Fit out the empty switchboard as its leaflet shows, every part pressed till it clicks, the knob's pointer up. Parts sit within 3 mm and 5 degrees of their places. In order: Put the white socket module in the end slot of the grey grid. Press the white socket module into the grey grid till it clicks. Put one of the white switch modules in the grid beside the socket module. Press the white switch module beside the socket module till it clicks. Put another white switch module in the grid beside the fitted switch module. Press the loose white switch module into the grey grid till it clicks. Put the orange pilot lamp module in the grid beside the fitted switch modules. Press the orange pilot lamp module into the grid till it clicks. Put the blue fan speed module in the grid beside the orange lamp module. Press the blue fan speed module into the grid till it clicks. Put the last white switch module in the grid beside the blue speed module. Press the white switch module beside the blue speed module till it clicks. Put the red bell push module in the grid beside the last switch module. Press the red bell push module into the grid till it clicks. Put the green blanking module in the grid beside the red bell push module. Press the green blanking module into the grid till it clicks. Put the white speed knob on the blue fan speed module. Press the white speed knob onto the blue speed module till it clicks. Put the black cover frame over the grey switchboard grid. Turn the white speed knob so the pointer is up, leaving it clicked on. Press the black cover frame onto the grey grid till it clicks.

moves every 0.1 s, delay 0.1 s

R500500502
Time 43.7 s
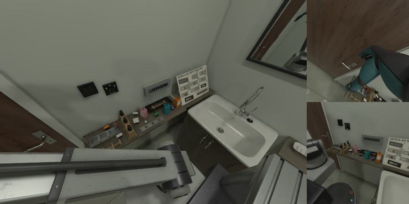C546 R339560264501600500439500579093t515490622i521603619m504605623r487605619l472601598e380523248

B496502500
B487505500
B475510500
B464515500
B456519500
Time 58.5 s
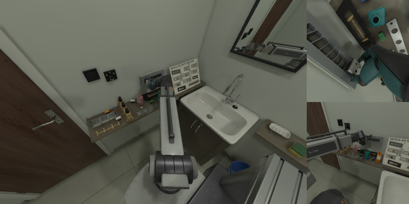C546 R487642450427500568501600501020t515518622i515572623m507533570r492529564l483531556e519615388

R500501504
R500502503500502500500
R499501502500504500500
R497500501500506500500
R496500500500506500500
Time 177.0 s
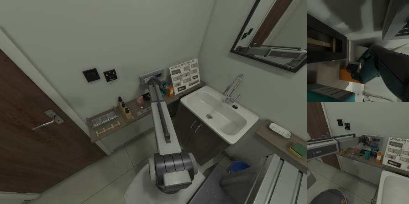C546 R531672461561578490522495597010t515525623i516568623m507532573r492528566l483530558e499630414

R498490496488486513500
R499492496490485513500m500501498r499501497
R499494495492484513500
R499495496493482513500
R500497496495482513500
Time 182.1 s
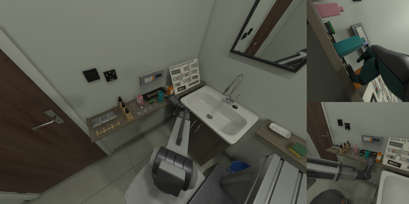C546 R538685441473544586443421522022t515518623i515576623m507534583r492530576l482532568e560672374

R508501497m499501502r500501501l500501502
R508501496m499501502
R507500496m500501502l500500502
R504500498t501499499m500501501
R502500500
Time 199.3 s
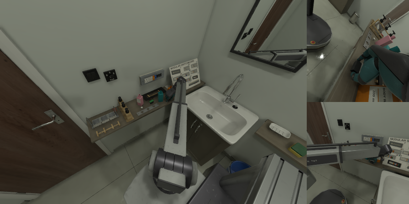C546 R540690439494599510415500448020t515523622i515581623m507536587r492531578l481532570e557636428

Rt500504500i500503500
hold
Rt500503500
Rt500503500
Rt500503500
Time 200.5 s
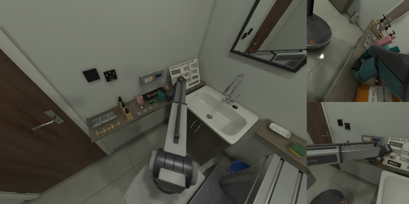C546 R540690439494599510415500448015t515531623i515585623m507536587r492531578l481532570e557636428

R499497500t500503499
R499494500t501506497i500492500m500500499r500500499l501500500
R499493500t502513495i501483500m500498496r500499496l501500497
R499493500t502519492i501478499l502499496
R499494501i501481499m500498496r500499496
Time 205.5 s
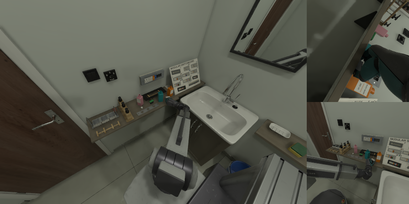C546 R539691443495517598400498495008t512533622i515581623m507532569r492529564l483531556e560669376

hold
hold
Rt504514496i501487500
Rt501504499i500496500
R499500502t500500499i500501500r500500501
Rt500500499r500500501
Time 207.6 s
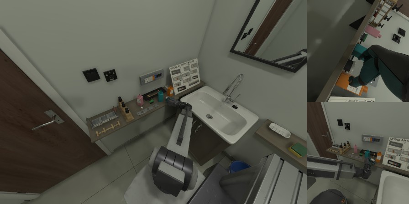C546 R540683436491527596400496492038t515510622i515590622m506536587r491531579l482532570e562659371

R504487503481494501500t500499500l500500501
R502488504482495500500t500510499i500489501m500499497r501499496l501499498
R500489505482496498500t500501500i500499500m499500500r500500499l500500501
R499489506481497498500t500500499i500498500l500500501
R498490506481498497500t500505499i500492500m500499499r500500498l501500499
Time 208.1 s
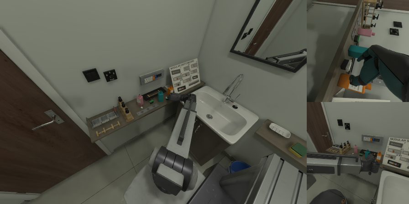C546 R543678437482557580402491485029t515514622i515580623m506536585r491531577l482532569e567643382

R496490507481499496500t500499500i500502500m500500501r500500501l501501501
R495490507482500496500r500500501
R494491508482501495500r500500501
R492493509482502495500l500500501
R490493510482502494500
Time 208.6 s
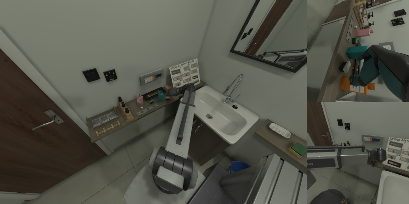C546 R541673439486582556401492487033t515512622i516583623m506536587r491532579l482533570e565630396

R488495511482502494500
R488498511483502494500
R490504509487502495500
R493508506491502496500
R496507503495501498500
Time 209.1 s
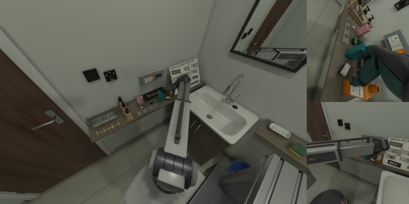C546 R537673443497596529400499492033t515511622i516584623m506536587r491532579l482532570e557623411

R498504502498500500500
R499502501
R499501500
hold
hold
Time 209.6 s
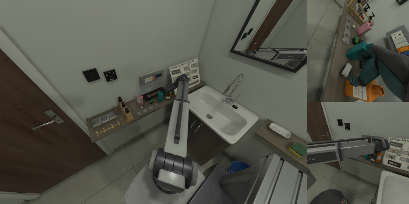C546 R536675444498597524400500493033t515511622i516584623m506536587r491532579l482532570e556624414

hold
R500506500504501500500
R501513499507502500500
R501517498508502500500
R500518499508501500500
R500517500
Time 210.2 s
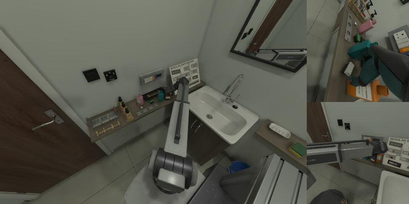C546 R536679444498595532400500495033t515511622i516584623m506536587r491532579l482532570e556629409

R499514500502500500500
R499508500
R499503500
hold
hold
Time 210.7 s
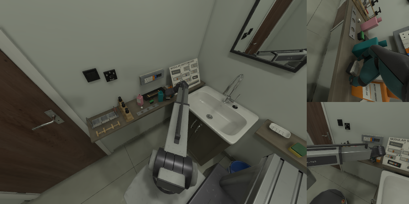C546 R536685444498593536400500495033t515511622i516584623m506536587r491532579l482532570e556634407

R499501500t500501500
R499502500t500504500i500496500
hold
Rt500504500
Ri500496500
Ri499495500
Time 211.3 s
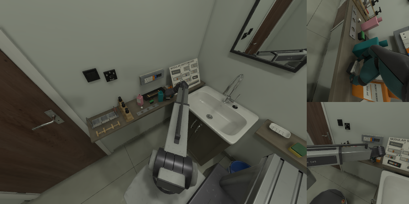C546 R536686444498593536400500495027t515516622i516579623m506536587r491532579l482532570e556635407

Rt500501500i499495500
R500498501t500502500i500495500
R500486500501499499500t500503500i500493500
R501471498504496498500t500502500i500494500
R504461495508492496500t501510498i501488498m500499497r500499496l501500498
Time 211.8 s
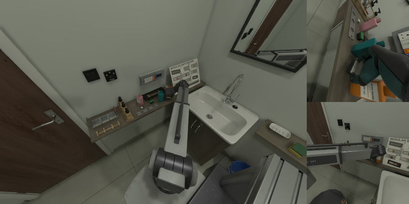C546 R537682443499593537400501494023t515516622i515573623m506536587r491532579l482532570e556633407

R508459492512489494500t501519496i502482497m500498496l501499496
R509465491514486493500t502521495i503481496m500498496r500499496l502499496
R508473493515485492500t502523495i503479496m500498496r500499496l502499496
R506480495515485492500m500498496r500499496l502500496
R504484495514486492500m501499496r500499496l501499496
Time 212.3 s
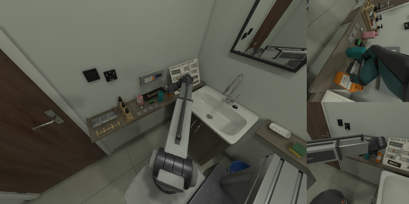C546 R541663440498581558405517473020t515517622i516572623m506534582r491530574l483531565e558617399

R502487496514486492500m501499496r500499496l501499496
R501489498515485492500i502478495m500499496r500499496l500499496
R501491499515485493500m500499496r500499496
R500492500515486493500t502521495m500499496r500499496
R499492500515486492500m500499496r500500496l500501499
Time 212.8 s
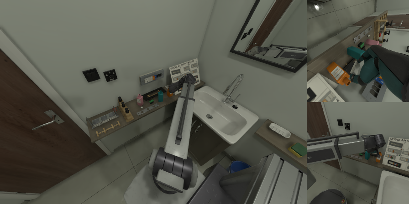C546 R542656439490564577419539457019t515517622i515572623m507532576r492529569l484530559e558612392

R498493501515486492500
R497493502515485492500t501521495m500500497r500500497l500501499
R496494503514485492500
R496494503514486492500m500501498r500500497
R495495504515486493500
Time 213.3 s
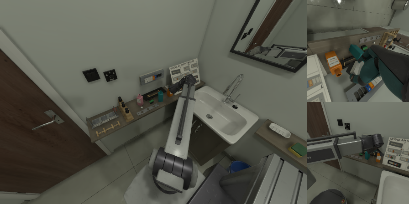C546 R541652440476544587439562451019t516517622i515571623m507532571r492528565l483531557e558612388

R494495505515486493500
R493495506515486492500
R492495507515486492500
R492495507515485492500
R490495509515485492500
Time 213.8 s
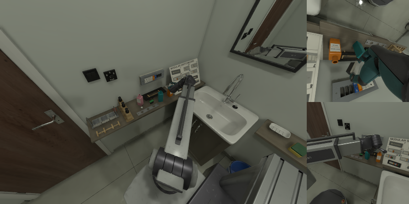C546 R537648443457524587461582458020t516517622i515571623m507532570r492528565l483531556e557613387

R489495510515486493500
R487495511515486493500
R486495513515486492500
R483495516515486492500
R480494518515485492500t500521495
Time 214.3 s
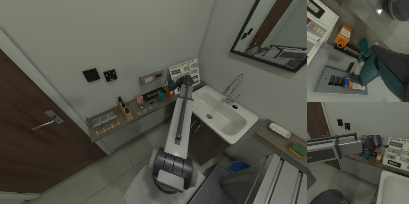C546 R530645449437509577484596476020t516517622i515571623m507532570r492528565l483531556e555614390

R476494522515485493500
R474494525514486493500
R477496523511489494500
R482498519508493496500
R488499513504497498500
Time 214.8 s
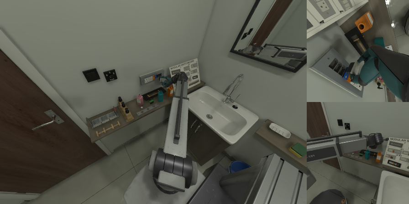C546 R518642459421501561499600497019t515517622i514572623m507532570r492528565l483531556e549614402

R493499509
R496500506
R497500504500500500500
R497500503
R497500503
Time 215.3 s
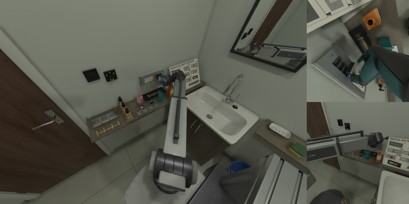C546 R515642463420500559500600500019t515517622i514572623m507532570r492528565l483531556e546614406

hold
hold
hold
R498500503501501502500
R497501506502503504500
R496501507
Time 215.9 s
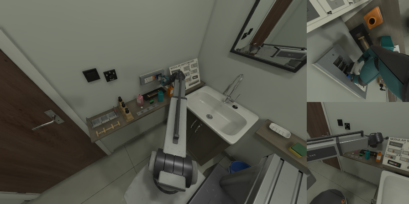C546 R515642464420498560499600501019t515517622i514572623m507532570r492528565l483531556e546615407

R496501505
R496500504
R497500503
R498500503
hold
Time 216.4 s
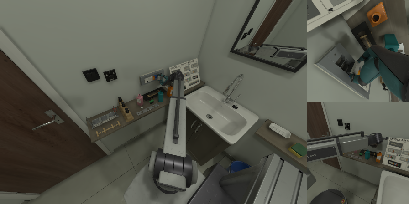C546 R513642467421497561497600502019t515517622i514572623m507532570r492528565l483531556e545616408

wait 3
R499500501
R499499501
hold
R498500501
R497501502
hold
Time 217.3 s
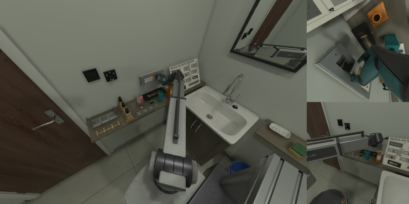C546 R513642467421497561497600502019t515517622i514572623m507532570r492528565l483531556e545616409

R498501502
R498500502
R498500503
R499499503
R498499503
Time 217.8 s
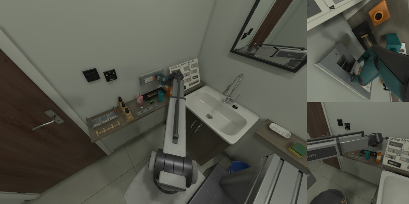C546 R512642468421497561497600502019t514517622i514572623m507532570r492528565l483531556e544616410

R498500502
R498500502
hold
Rt502521494
hold
R498500501
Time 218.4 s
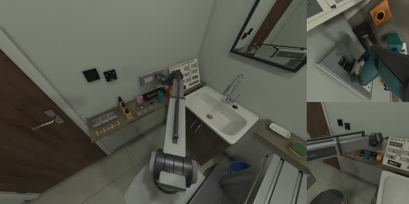C546 R512642469421497561497600502019t514518622i514572623m507532570r492528565l483531556e544616411

R496500505
R494500509t502516496i503483497
R494500508t501505499i501494499r500500499
Rt500499500i500499500r500500499
Ri499500500r499500500
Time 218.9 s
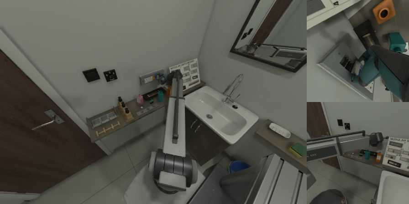C546 R511642471421497561497600502020t513518621i514573623m507532570r492528565l483531556e543616413

Rt501499500i501500500r499500500
Rt501499500i501500500r500500499
Rt501497500i500502500r500500499
Rt501493500i500508500m500500504r500500503l500499504
Rt501495501i501511500m500501507r500501506l500500505
Rt501498501i501510500m499502511l500501509
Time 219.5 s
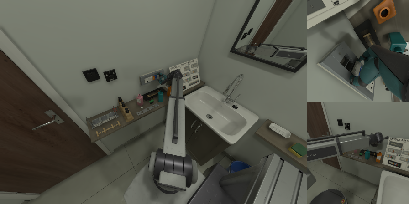C546 R511642471421497562497600502029t514512622i514579623m507532572r492528567l483530558e543616413

R499500500t500502500i501507499m499502509l500501506
R503500494t501503500i501501500m499503509r499502507l499502509
R507501487t501510499i501489501m500501504r500501504l500501505
R507503487t501517497i501479500m500499497r500500498l501500500
R505507492t500498500i499500500m500501502r500501502l500500503
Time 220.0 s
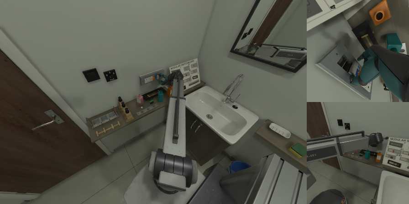C546 R513642467421497562497600502025t515517622i516580623m506535585r491531576l482532568e544616410

R501517497t500497501i499501500r500501502l500501503
R498524500t499492501i499507499m500501503l500501502
R496518503t500495500i500505499m500501501l500501501
R495507506t500496500i500505500
R493501509
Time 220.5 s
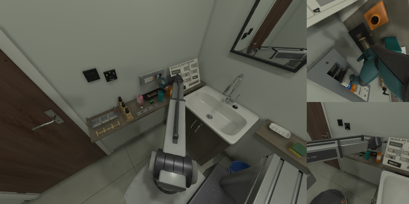C546 R513650467421496561497600502029t515514622i515581623m506536586r492532578l482532570e545623408

R492500512
R490500513t503498501
R489500513t506498501
R491500509
Rt509497501
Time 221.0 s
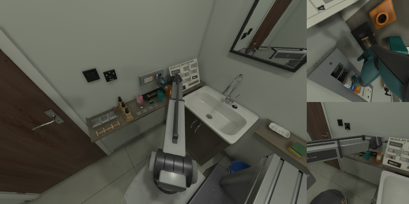C546 R511650471421495561496600503030t509515621i515583623m506537586r492532578l482533570e543624412

Rt511496502
Rt512496502
R491500505497501499500t509498502
R497499495496503499500t506503501i499497500
R501496483495505500500t505507501i500493500
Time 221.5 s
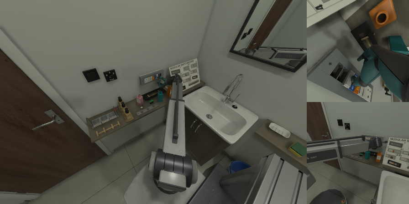C546 R513650470422494562494600503031t511514621i515583623m506537586r492532578l482533570e545624412

R495488469492507503500t502509500i500491500
R485480459489508506500t500501499i501500500
R473477459487508508500t501508498i501492499m500499497r500499497l501499498
R465478462486507509500t500495500i500497500m500500501r499500500l501500501
R462480466486507509500t500499501i499497500m500500501r500500501
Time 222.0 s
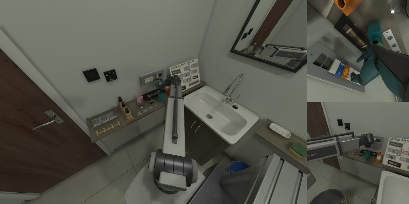C546 R505642452431499573484598487017t515523621i516573623m506536585r492531577l482532569e537617395

R461481469485507509500i499502500r500500501
R462484471485506509500t500509499i500493499m500499499r500500498l501500500
R463487473484506509500t500502500i500499500m500500501r500500499l500500501
R464489476484507508500t500503499i500498500m500500501l500500501
R465490477484507508500t500498500i500504500m500500501
